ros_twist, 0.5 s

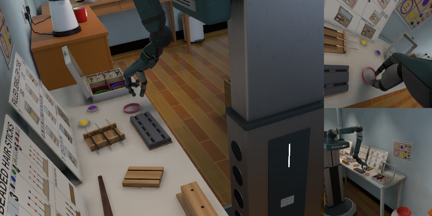R 291 317 69, 1 1 -100, 62 78 2, 6, tips 15 32 124, 16 62 125, 7 43 74. Base. Camera -853 514 615, 86 -21 -47, -30 -94 -14

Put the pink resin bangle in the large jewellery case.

twist: {linear: {x: 0.001, y: 0.004, z: -0.089}, angular: {x: 0.00, y: 0.00, z: 0.00}}
gripper: {position: 0.006}
thumb: {thumb_x: 0.000, thumb_y: 0.000, thumb_z: 0.000}
index: {index_x: 0.000, index_y: 0.000, index_z: 0.000}
middle: {middle_x: 0.000, middle_y: 0.000, middle_z: 0.000}
cmd_vel: {linear: {x: 0.000, y: 0.000}, angular: {z: 0.000}}
